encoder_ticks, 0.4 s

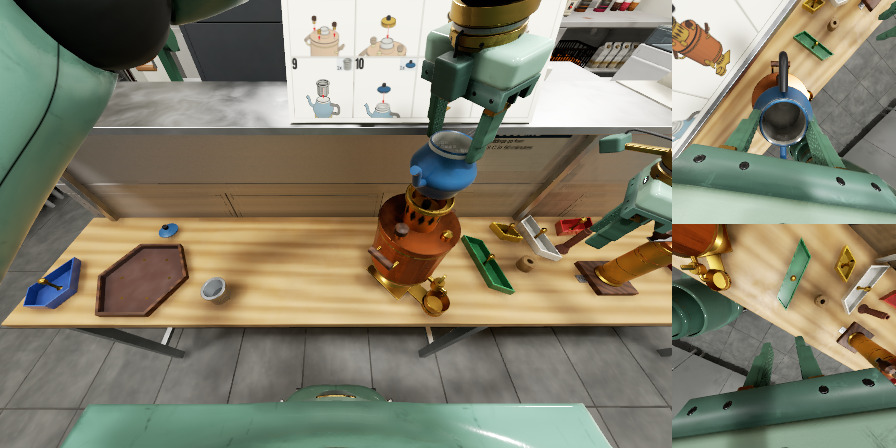R joints 118 88 -104 112 134 -120 20, 377 -463 283, -2 -1 -100, 71 -71 -1, 32. L joints 127 -13 -93 63 147 -100 46, 438 -167 427, 9 -19 -98, -88 -47 1, 64. Torso joints 322. Base. Head 0 52. Camera 148 0 601, 62 0 -78, 0 -100 0
3393,3048,868,3325,3574,682,2279,32,3488,1902,993,2770,3726,914,2566,64,322,0,0,2048,2047,2636

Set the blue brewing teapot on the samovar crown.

3393,3048,868,3325,3574,682,2279,32,3480,1903,989,2782,3708,929,2566,54,322,0,0,2048,2047,2636
